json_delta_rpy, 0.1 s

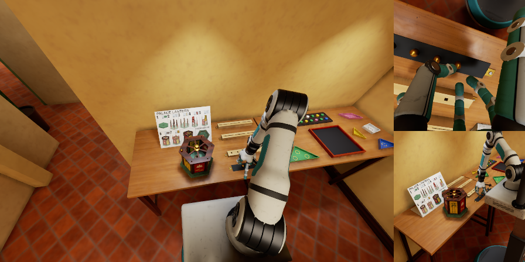R 465 -219 882, 0 1 -100, 56 83 1, 28, tips 0 -22 147, 111 -36 131, 13 18 147, -13 18 147, -109 -35 132. Base. Camera 20 174 1816, 64 -8 -76, -13 -99 0

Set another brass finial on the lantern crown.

{"arm": {"position": {"x": -0.1, "y": -0.6, "z": -0.5}}}
